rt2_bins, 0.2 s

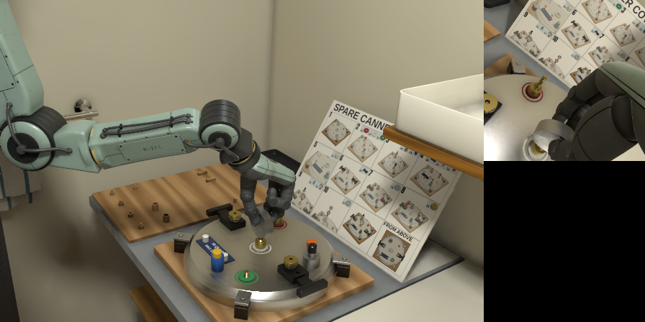R 205 -518 136, 0 1 -100, 70 -72 0, 15, tips 20 37 148, 31 71 150, 8 71 150, -13 49 70. Base. Camera -766 -605 696, 90 13 -41, 15 -99 3

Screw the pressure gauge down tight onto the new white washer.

0 128 128 128 128 128 78 254 128 128 128 128 128 128 128 128 128 128 128 127 128 128 128
